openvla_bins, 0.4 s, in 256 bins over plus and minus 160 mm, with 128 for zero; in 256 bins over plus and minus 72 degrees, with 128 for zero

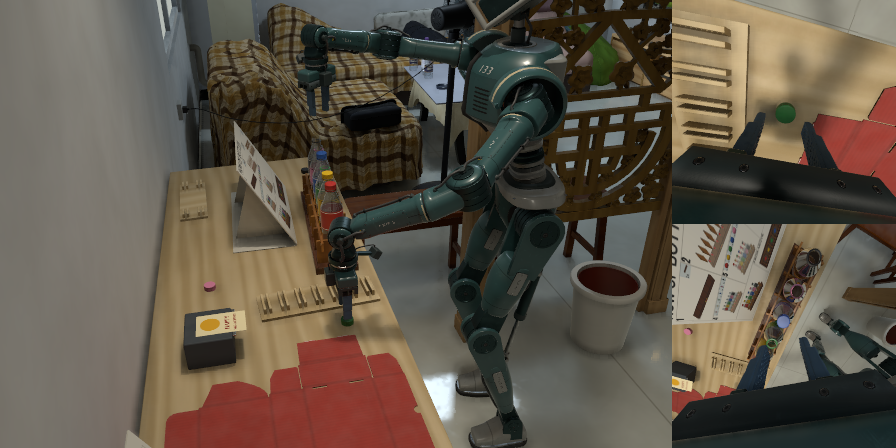R -49 -333 1838, 5 87 48, 68 -38 62, 42. L 23 203 1548, 4 87 48, 18 47 -86, 51. Base. Camera 971, -4 -88 -48

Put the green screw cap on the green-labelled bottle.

128 128 128 128 128 128 98 132 147 137 128 128 128 119 128 128 128
